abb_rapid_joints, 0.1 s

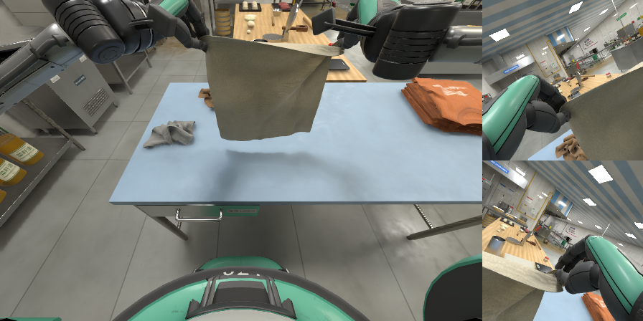R joints 138 64 -125 131 22 -73 103, 555 -232 1194, 71 -9 -69, 66 -26 71, 0, tips 16 46 122, 21 57 125, 4 54 124, -13 52 122, -28 54 109. L joints 72 57 -53 123 38 -46 57, 559 88 1189, 56 -39 -73, -72 21 -66, 0, tips 17 -43 123, 21 -55 125, 4 -50 126, -13 -47 122, -28 -50 109. Torso joints 278. Base. Head 0 48. Camera 117 0 1324, 60 0 -80, 0 -100 0
T_ROB_R: MoveAbsJ [138.2,63.5,-124.8,130.9,22.2,-73.3,103.4], vmax, fine, tool0;
T_ROB_R: g_MoveTo 0.0;
T_ROB_R: Set_thumb [16.1,45.5,121.6];
T_ROB_R: Set_index [21.1,56.7,124.8];
T_ROB_R: Set_middle [4.5,54.5,124.5];
T_ROB_R: Set_ring [-12.6,52.3,121.5];
T_ROB_R: Set_little [-27.6,53.9,109.2];
T_ROB_L: MoveAbsJ [72.2,57.2,-53.4,122.7,37.8,-46.4,56.6], vmax, fine, tool0;
T_ROB_L: g_MoveTo 0.0;
T_ROB_L: Set_thumb [16.6,-42.6,123.1];
T_ROB_L: Set_index [20.6,-55.4,124.7];
T_ROB_L: Set_middle [4.3,-50.2,125.6];
T_ROB_L: Set_ring [-12.6,-47.4,121.7];
T_ROB_L: Set_little [-28.0,-49.7,109.4];
Set_torso [277.7];
Set_base [0.0,0.0,0.0];
Set_head [0.0,48.0];

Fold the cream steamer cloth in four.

T_ROB_R: MoveAbsJ [138.2,63.5,-124.7,130.9,22.3,-73.3,103.4], vmax, fine, tool0;
T_ROB_R: Set_thumb [16.8,54.7,117.6];
T_ROB_R: Set_index [20.5,49.0,121.9];
T_ROB_R: Set_middle [3.8,52.6,123.9];
T_ROB_R: Set_little [-27.5,53.9,109.2];
T_ROB_L: MoveAbsJ [72.1,57.3,-53.4,122.7,37.8,-46.3,56.6], vmax, fine, tool0;
T_ROB_L: Set_thumb [17.3,-55.2,118.2];
T_ROB_L: Set_index [20.2,-49.0,122.2];
T_ROB_L: Set_middle [4.6,-45.5,123.2];
T_ROB_L: Set_little [-28.0,-49.6,109.4];
Set_base [0.1,-0.1,0.0];
